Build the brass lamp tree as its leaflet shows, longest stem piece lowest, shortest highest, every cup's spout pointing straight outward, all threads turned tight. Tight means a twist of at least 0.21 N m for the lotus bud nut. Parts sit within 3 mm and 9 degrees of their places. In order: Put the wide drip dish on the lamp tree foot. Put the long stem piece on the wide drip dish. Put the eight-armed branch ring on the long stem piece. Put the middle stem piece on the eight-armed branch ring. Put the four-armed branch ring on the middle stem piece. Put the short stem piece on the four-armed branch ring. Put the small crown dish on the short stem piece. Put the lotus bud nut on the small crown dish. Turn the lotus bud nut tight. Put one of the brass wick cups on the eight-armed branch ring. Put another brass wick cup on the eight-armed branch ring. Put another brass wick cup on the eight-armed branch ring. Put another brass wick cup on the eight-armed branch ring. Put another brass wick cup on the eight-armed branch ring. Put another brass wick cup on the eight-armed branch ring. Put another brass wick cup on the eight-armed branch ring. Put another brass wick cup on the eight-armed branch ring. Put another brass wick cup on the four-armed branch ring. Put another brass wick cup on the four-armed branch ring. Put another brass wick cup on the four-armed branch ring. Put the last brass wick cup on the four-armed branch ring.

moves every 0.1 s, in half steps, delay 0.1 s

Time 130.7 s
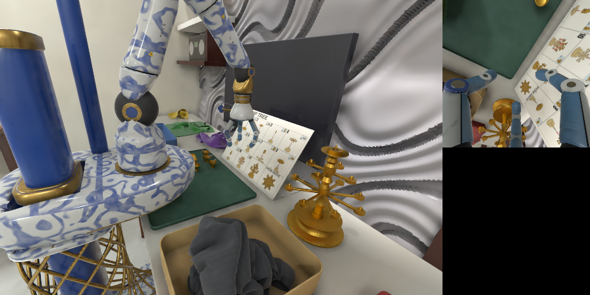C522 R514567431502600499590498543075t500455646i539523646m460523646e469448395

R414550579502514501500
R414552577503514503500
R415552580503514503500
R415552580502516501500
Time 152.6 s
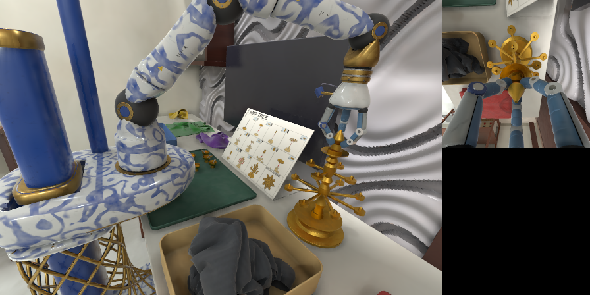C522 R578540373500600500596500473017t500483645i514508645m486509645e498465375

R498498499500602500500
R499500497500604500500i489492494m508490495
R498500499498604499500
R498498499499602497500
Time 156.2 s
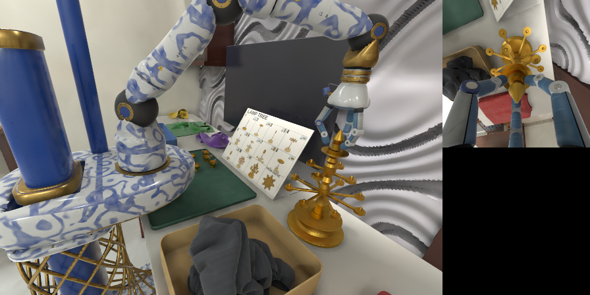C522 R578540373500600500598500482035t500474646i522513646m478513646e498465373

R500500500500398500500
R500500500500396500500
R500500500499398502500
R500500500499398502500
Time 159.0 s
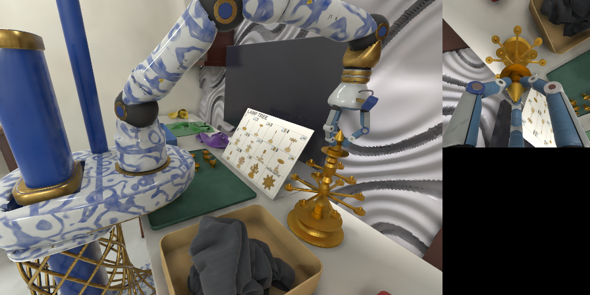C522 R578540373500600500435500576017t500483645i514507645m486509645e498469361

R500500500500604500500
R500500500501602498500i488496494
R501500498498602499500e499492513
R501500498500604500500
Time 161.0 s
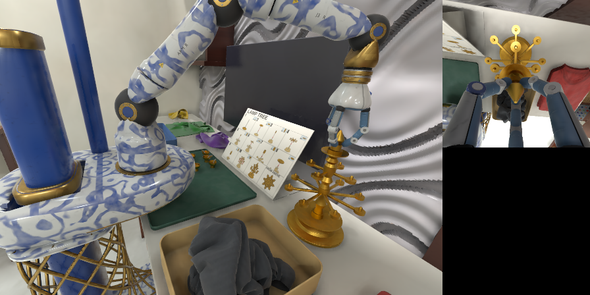C522 R578540373500600500480500402017t500483645i514507645m485508645e499465382

R498500499501602498500e500500511
R498500499500604500500
R498500499500602500500
R497500501498602499500
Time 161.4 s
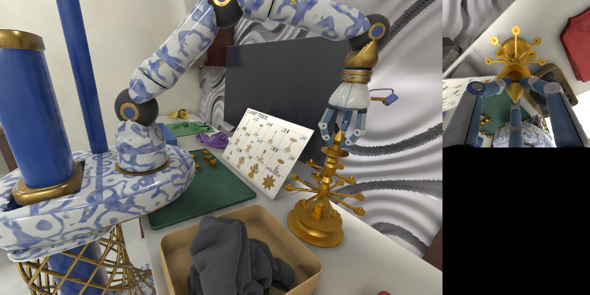C522 R578540373500600500417500445017t500483645i513507645m485507645e499465385

R500498500498596499500
R500498500500560500500
hold
R500500500500502500500
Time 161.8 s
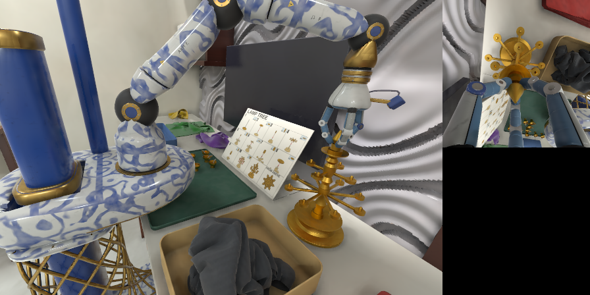C522 R578540373500600500402500479017t500483645i513508645m484507645e499465387

Rt500509496i491496496m512492494
Rt500507497i493497497m509494495
R500500500500498500500t500502499i497499499m503498499
R499500502500496500500t500499500i501500500m499500500
R499500502500492500500t500498500i501501500m499500500
R499500502500484500500t500498500i501501500m498501500
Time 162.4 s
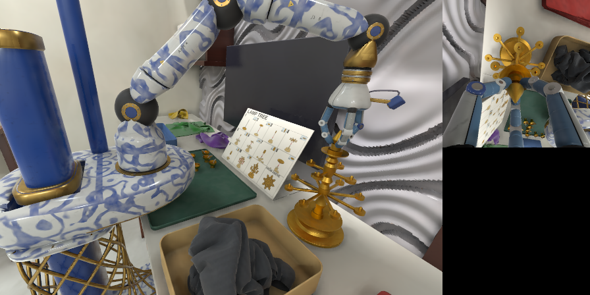C522 R578540373500600500403500475020t500481645i514509646m483508646e499465387

R500500500499450502500t500498500i502501500m498501500
R500500500499414502500t500495500i505503500m496503500
R500500500500400500500t500495500i507504500m496503500
R500500500500398500500t500496501i506503501m497503501
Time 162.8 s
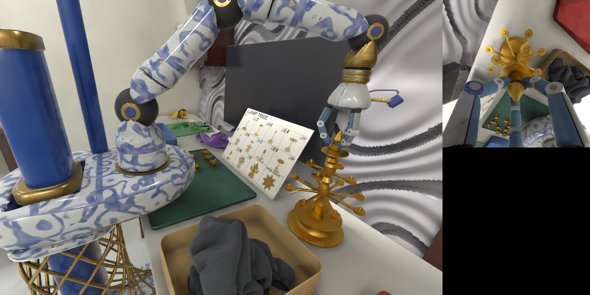C522 R578541373500600499424499435027t500477645i518511646m480510646e499465385

R498500499499396502500m498503501
R500500500501396503500
R500500500501398503500e498498473
R501500498500398500500
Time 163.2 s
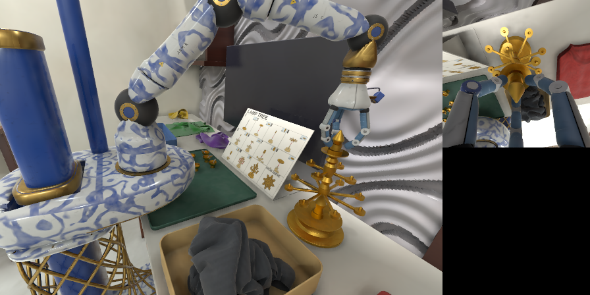C522 R578541373500600499493499400035t500474646i522513646m478513646e499465380

R500498500500398500500
R499498502501396503500
R500500500501398503500
R501502498500398500500
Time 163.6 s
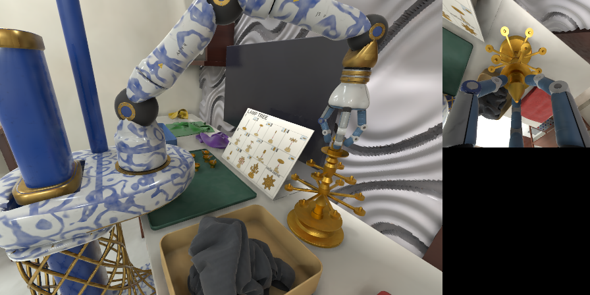C522 R578540373500600499566500425035t500474646i522513646m478513646e498465376

R500500500500396500500
R499498502499398502500
R500500500499398502500
R500502500501396503500
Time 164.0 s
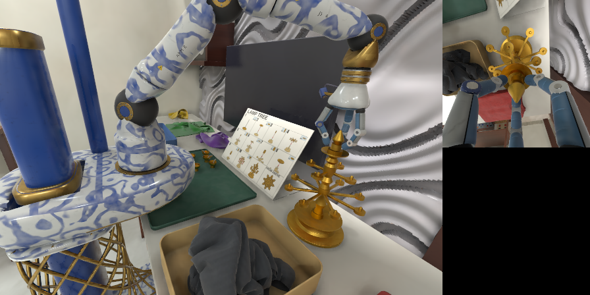C522 R578540373500600499600500493035t500474646i522513646m478513646e498465373

R498500499501396503500
R500500500500398500500e497506475
R500500500500398500500
R500498500500398500500
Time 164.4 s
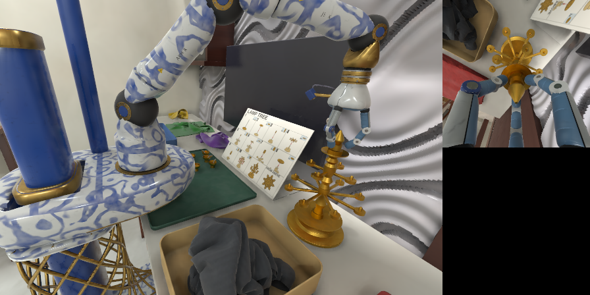C522 R578541373500600499575500566035t500474646i522513646m478513646e498466368

R500500500500398500500
R500500500499398502500
R500500500499398502500
R499500502500396500500
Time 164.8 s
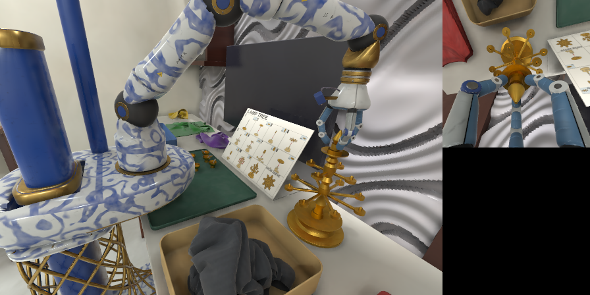C522 R578540373500600499506501600035t500474646i522513646m478513647e498468364

R500500500500396500500
R500500500499396502500
R500500500499398502500e504514476
R500500500500398500500
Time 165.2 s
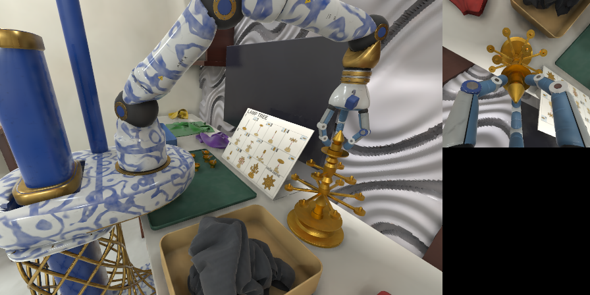C522 R578541373500600499433500574035t500474646i522513646m478513647e498470360

R500500500502398501500
R499500502502404501500
R500500500500440500500
hold
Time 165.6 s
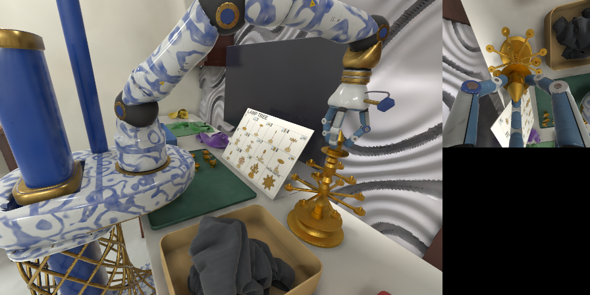C522 R578541373500600500401500511035t500474646i522513646m478513647e499472356

R500500500500498500500
hold
Rt500502500i498499500m502499500
R499498502500502500500t500508500i493496500m507496500
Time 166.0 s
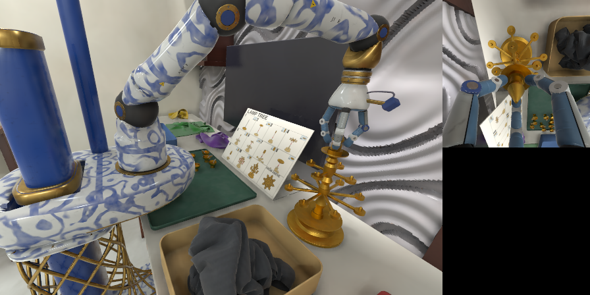C522 R578541373500600500400500508035t500475646i522513647m478513647e499472356

R499498502500506500500t500512500i490494500m510494500
R499498502500508500500t500502499i497498499m503498499
R500500500500516500500t500504497i493496496m507496496
R500500500500550500500t500509495i488493493m511494494
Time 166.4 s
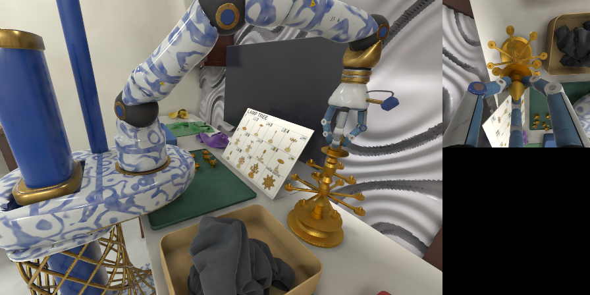C522 R578540373500600500401500515021t500481646i516509646m485509646e499472357

R500500500500584500500t500511495i486492493m512492493
R500500500498600499500t500508497i491495495m507495496
R500500500498602499500i490495495m507494496
R498500499501602498500t500509497i489494495m508494496e497490514
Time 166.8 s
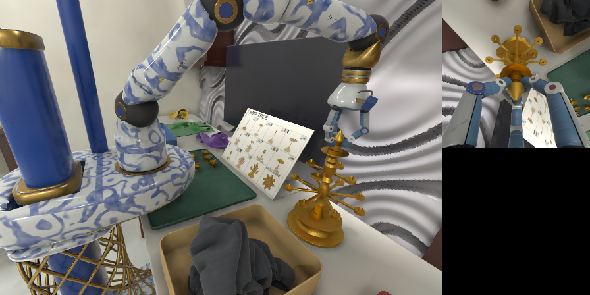C522 R578540374500600499435500576018t500482645i515508645m487508645e498469361

R498500499501604498500t500510496i488494494m509493495
R498500499500604500500t500510495
R498500499500604500500
R498500499500602500500i490493494
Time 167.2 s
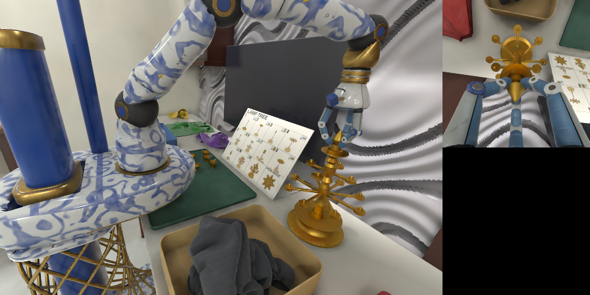C522 R578540373500600500508500600017t500483645i514509645m486508645e498467365

R498500499500604500500
R498500499500604500500
R497500501500602500500
R497500501500602500500e501498513
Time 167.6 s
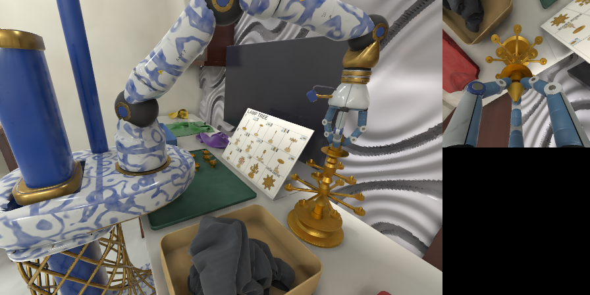C522 R578540373500600499577500564017t500483645i514509645m486508645e498466370

R497500501500602500500
R497500501500604500500t500509496i490492494m510492494
R497500501500604500500
R497500501500602500500
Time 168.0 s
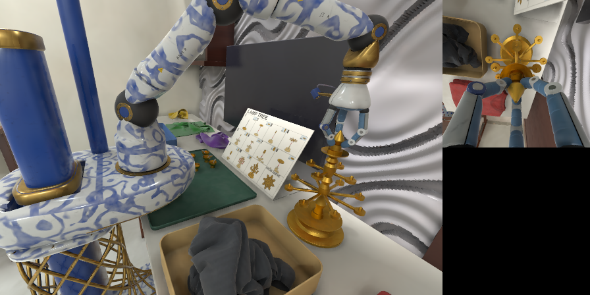C522 R578541373500600499600500491017t500483645i514509645m486509645e498465373

R497500501501602498500
R497500501501602498500
R497500501500604500500i490491494m509491495
R499500502500604500500
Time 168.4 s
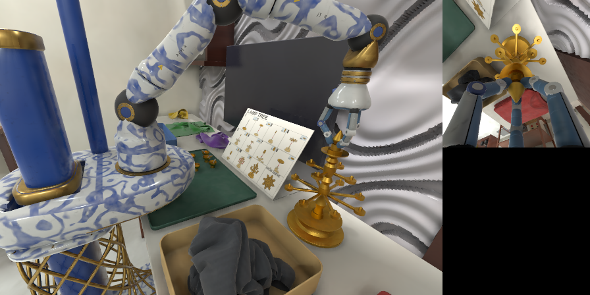C522 R578541373500600499563500423017t500483645i515508645m487508645e498465378

R499500502501602498500
R499500502501602498500e500498511
R499500502500602500500
R499500502500604500500
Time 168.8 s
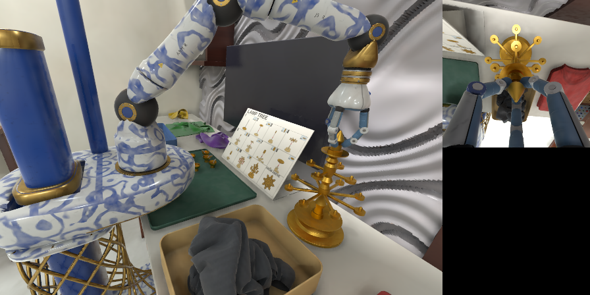C522 R578541373500600500490500400017t500482645i515507645m487508645e498465381

R501500503499604497500
R501500503499602497500m507491495
R502500501501602498500
R502500501501604498500
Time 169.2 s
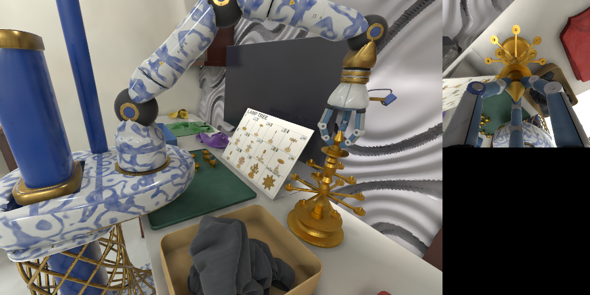C522 R578541373500600500422500437017t500482645i515508645m487508645e499465385

R500500500498596499500
R500500500498558499500
R503500499500520500500
hold
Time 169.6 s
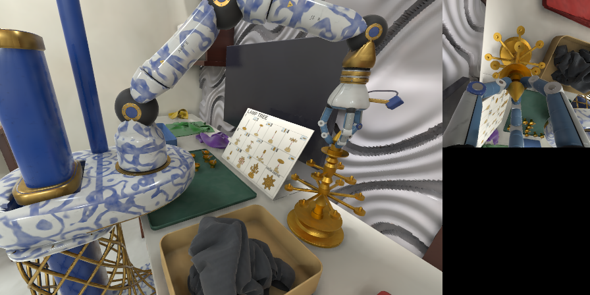C522 R578541374500600500402500479017t500482646i515507645m487508645e499465388

Ri491493495m506492496
Rt500507497i492495496m505494497
R501500498498496499500t500502499i497498499m502498499
R501500498498494499500t500499500i501500500m499500500
R500500500500492500500t500499500m499500500
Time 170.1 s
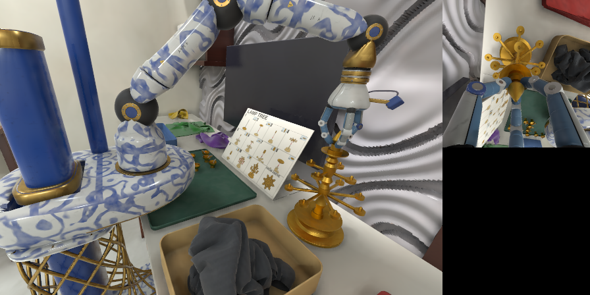C522 R578541374500600499403500476020t500481646i515509646m485508645e499465388

R502500501500484500500t500498500i502500500m499501500
R502500501500450500500t500498500i502501500m498501500
R500502500500416500500t500495500i505503500m495503500
R500502500499400502500i506504500m494504500
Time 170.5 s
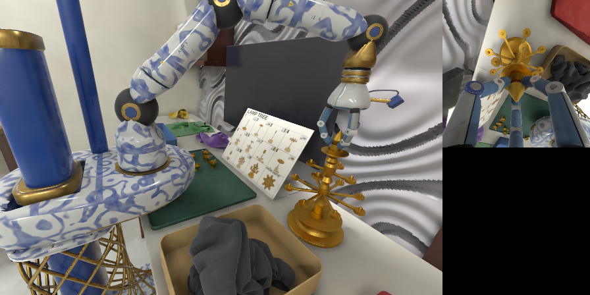C522 R578541374500600499418500443025t500478646i518510646m483510645e499465386

R500500500499398502500t500496501m495503501e498498473
R500498500501396503500
R499498497502398501500
R500500500500398500500
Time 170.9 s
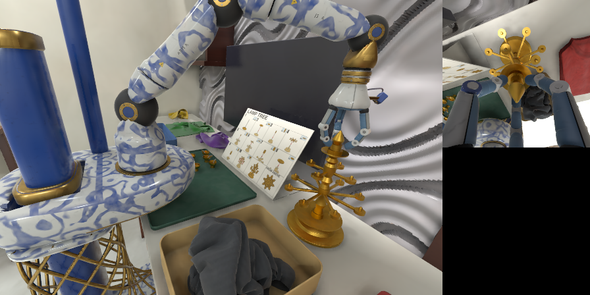C522 R578541373500600500482500402035t500474647i523513646m478513646e499465381

R500500500500396500500
R500500500501396503500
R500500500499398502500
R500500500500398500500
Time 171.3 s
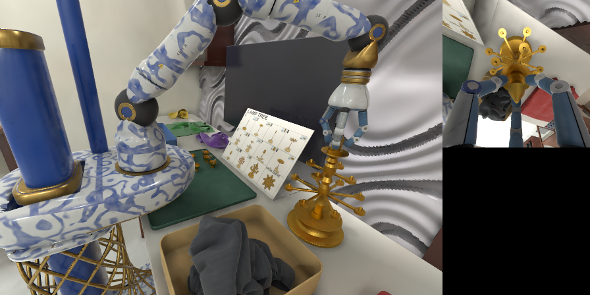C522 R578541373500600499558499418035t500474647i523513646m478513646e498465378

R499500502502398501500
R500500500499398502500
R500500500499398502500
R500500500501398503500
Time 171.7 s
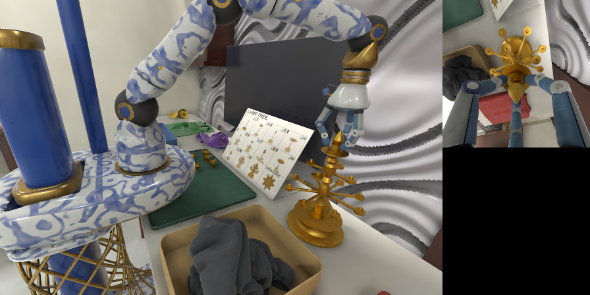C522 R578541374500600499599500483035t500474647i523513646m478513646e498465374

R500500500502396501500
R500500500500396500500e497504475
R500498500500398500500
R500500500500398500500
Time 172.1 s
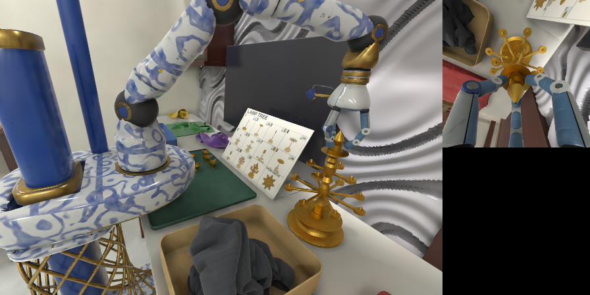C522 R578541374500600500581500559035t500474647i523513646m478513646e498466369

R500500500500398500500
R500500500499398502500
R500500500499398502500
R500500500500398500500
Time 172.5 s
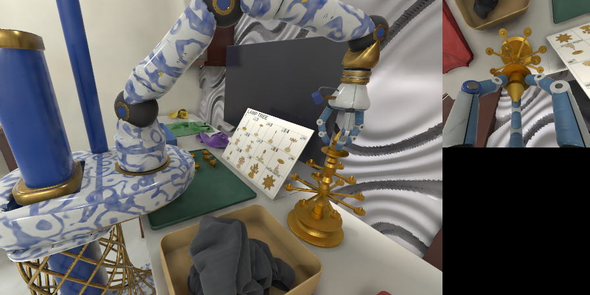C522 R578541374500600500516501599035t500474647i523513646m478513646e498467365

R498500499500396500500
R498500499500396500500e502510475
R499500502500398500500
R500500500500398500500
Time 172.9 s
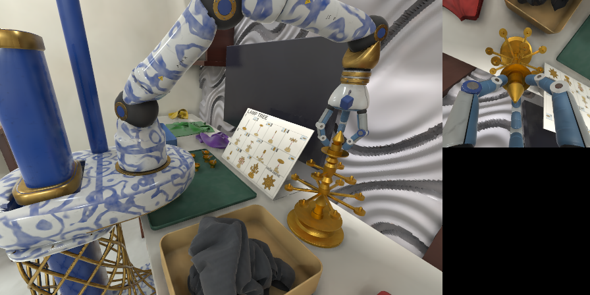C522 R578541373500600500441500580035t500474647i523513646m478513646e498469360

R500500500499398502500
R500500500500398500500
R500500500500404500500
R500500500500440500500
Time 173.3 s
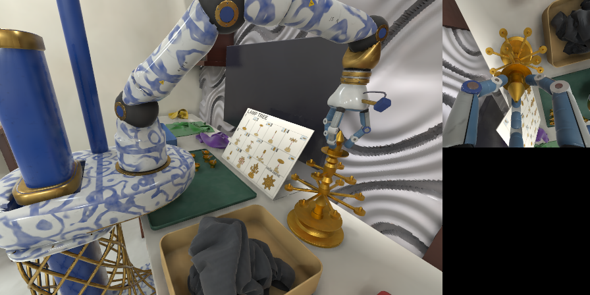C522 R578541373500600499401500517035t500474647i523513646m478513646e499472357

R500500500500480500500
hold
hold
R500498500500504500500t500503500i499499501m502499501
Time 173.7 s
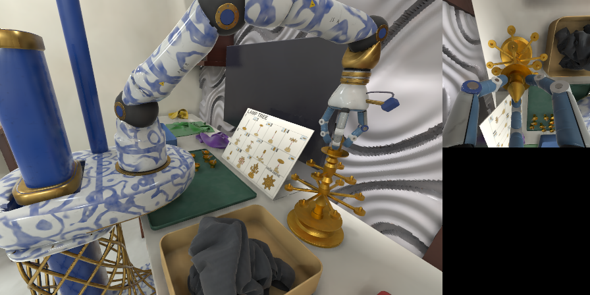C522 R578541373500600499400500508035t500474647i523513646m478513646e499472356

R502498501500506500500t500509500i494496501m507496501
R501498503500508500500t500512500i490494500m510494500
R499500502500516500500t500506500i490494500m506497500
R498500499500550500500t500502499i498499499m503498499
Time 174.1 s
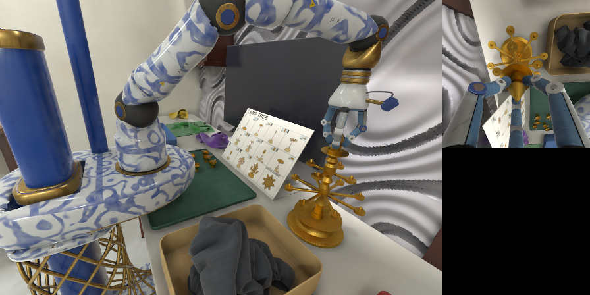C522 R578541373500600499401500516021t500482648i518510648m485509648e499472357

R498500499500584500500t500506497i493497496m506496497e498492510
R500500500500600500500t500512494i487495493m512493493
R500500500500602500500t500514493i484493491m515490490
R500500500500604500500i487493493m513490492
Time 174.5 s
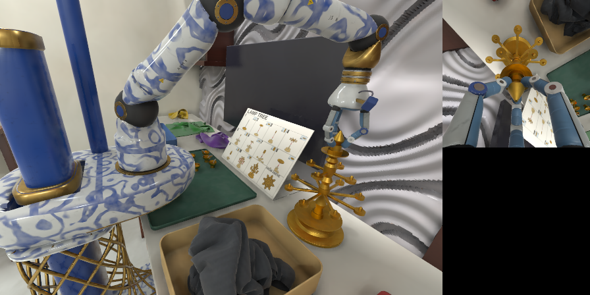C522 R578540373500600499435500576017t500483647i515509646m487509646e498469360

R500500500500604500500t500509496i492495496m507493495
R498500499500604500500t500510496i491494496m508492495
R497500501500602500500t500511495i490494495m509491494
R497502501500602500500t500512494i490493494m511490493
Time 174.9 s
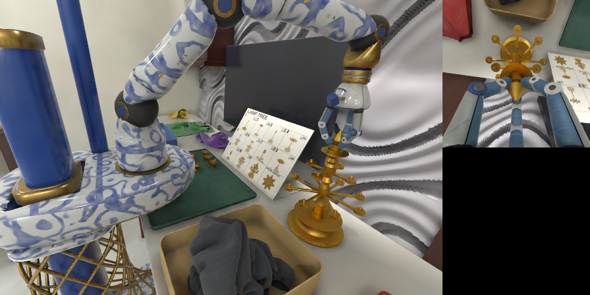C522 R578540373500600500508500600017t500483647i514509646m487508646e498467365

R498502499500604500500t500513494i489492494m512490493e498494514
R498500499500602500500
R497500501500602500500
R497502501500604500500
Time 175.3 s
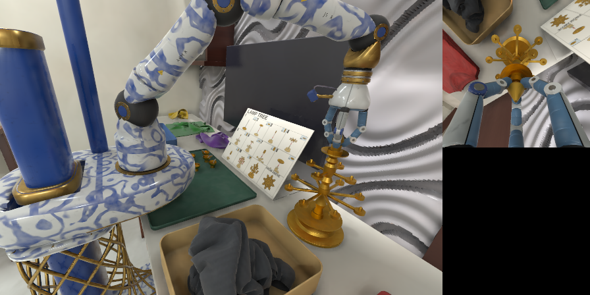C522 R578541373500600500583500556017t500483646i514509646m487508646e498466369

R497502501500602500500
R499500502500602500500i490491494m512488492
R499502502500604500500
R499502502499602497500e498498514
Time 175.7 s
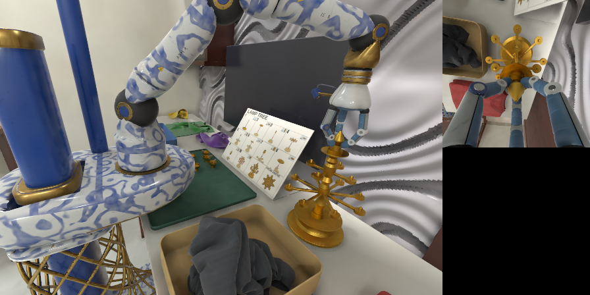C522 R578541373500600500600500491017t500483646i515508646m487509646e498465374

R499502502499602497500
R498502504500604500500i488493494m509487493
R498502504500604500500
R500502504501604498500
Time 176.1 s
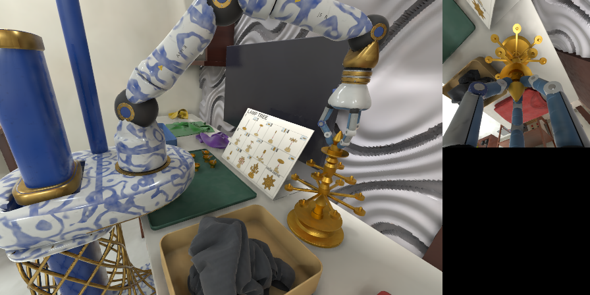C522 R578541373500600499564500423017t500483646i516506646m489510646e498465377

R501502503501598498500i486496494m507484493
R502500501500476500500
R503500499i484500493
hold
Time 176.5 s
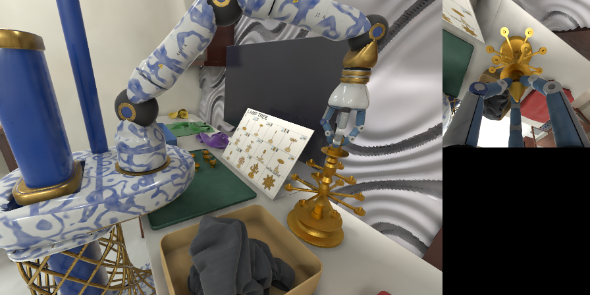C522 R578541373500600500556500417016t500484646i515507646m485505646e498465378

Ri487496493m513491492
hold
Rt500508497i491496496m510494495
R499500497500498500500t500502499i497499499m503498499
R500502496500496500500t500499500i500501500m499500500
R500502496500492500500t500499500i501501500
